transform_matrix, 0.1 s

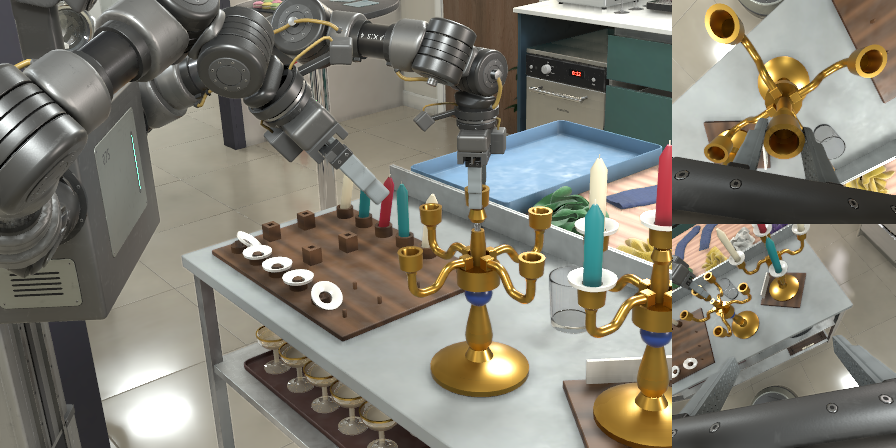R 498 -277 525, 55 30 -78, 39 -92 -8, 110. L 676 117 332, 0 0 -100, 23 97 0, 39. Camera 542 -1300 889, -6 92 -39, 100 4 -7
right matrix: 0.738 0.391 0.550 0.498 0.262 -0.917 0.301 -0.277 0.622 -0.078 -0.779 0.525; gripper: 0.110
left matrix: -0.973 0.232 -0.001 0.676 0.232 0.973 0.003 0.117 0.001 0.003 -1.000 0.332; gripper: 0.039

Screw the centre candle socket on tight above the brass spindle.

right matrix: 0.738 0.391 0.550 0.497 0.261 -0.917 0.301 -0.277 0.622 -0.078 -0.779 0.525
left matrix: -0.973 0.232 0.008 0.675 0.232 0.973 0.006 0.117 -0.006 0.008 -1.000 0.327; gripper: 0.033
